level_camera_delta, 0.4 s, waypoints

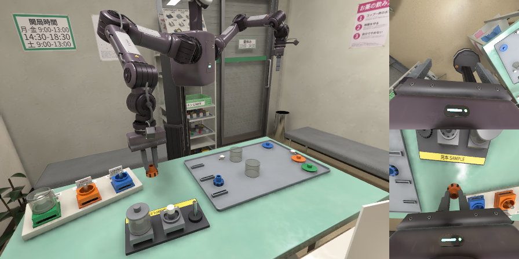R -159 318 536, 1 100 0, -87 0 -49, 20. L 521 75 1239, 0 100 0, -38 0 -93, 110. Base. Camera 452, -2 35 94, 100 5 0

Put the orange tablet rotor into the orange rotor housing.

R349488488501505501490 L500500500 B500500500
